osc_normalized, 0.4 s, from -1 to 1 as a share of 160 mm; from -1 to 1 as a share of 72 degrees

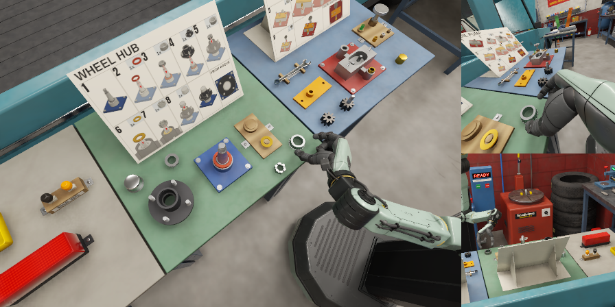R 494 -77 44, 69 -25 -68, -34 -94 0, 40, tips 20 15 149, 20 96 150, 8 52 90, -13 48 80. Camera 555 319 709, 18 -35 -92, -87 -49 1

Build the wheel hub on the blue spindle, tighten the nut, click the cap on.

[0.157, -0.047, -0.149, 0.006, -0.002, -0.009, 0.45, -0.001, 0.032, 0.000, 0.000, -0.038, 0.000, 0.000, 0.000, 0.000, 0.000, 0.000, 0.000]
